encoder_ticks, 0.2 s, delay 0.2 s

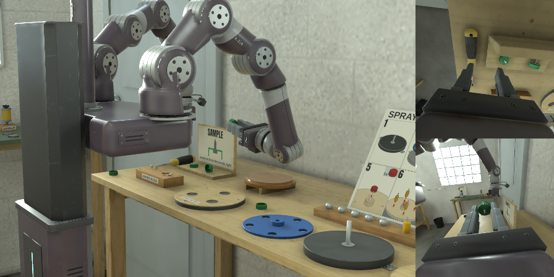R joints 5 42 71 49 -92 -101 -167, 418 -1 201, 0 99 17, 100 -1 9, 29. L joints 23 54 3 89 1 34 151, 482 369 100, -1 -2 -100, -9 -100 2, 50. Torso joints 821. Base. Camera -645 -1298 447, 59 79 -17, 80 -59 1
2107,2525,2851,2607,1002,897,151,29,2315,2668,2088,3056,2060,2439,3761,50,821,0,0,2048

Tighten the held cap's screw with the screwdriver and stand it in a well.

2107,2525,2851,2607,1001,896,151,19,2358,2780,2055,2905,2053,2502,3799,50,821,0,0,2048
